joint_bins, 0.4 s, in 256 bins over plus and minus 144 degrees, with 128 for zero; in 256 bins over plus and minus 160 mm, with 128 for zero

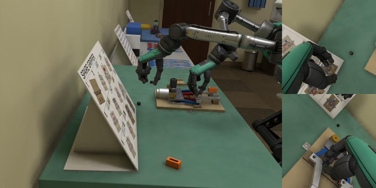R joints 129 20 -113 112 69 -64 90, 494 40 66, 1 0 -100, 99 17 1, 5, tips 15 35 124, 24 54 126, 6 56 125, -10 42 56, -22 42 51. L joints 117 33 -102 65 103 -55 1, 700 145 135, 0 0 -100, -86 51 0, 25, tips 15 -27 124, 24 -67 125, 6 -67 125, -10 -40 66, -21 -39 60. Torso joints 179. Base. Camera 745 1142 446, -1 -94 -35, -100 -1 5

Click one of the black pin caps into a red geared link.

128 128 128 128 128 128 128 0 128 128 128 128 128 128 128 128 128 128 128 128 128 128 128 128 128 128 128 128 128 128 67 128 128 128 128 128 128 128 128 128 128 128 128 128 128 128 128 128 128 128
